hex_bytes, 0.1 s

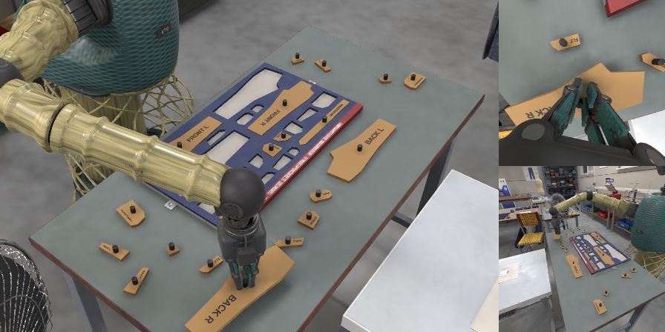R -19 945 651, 1 100 0, 97 -1 24, 11. Base. Camera 996, 0 71 71, 100 1 0

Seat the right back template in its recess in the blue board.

8837FB7D280080293AFFF800800800
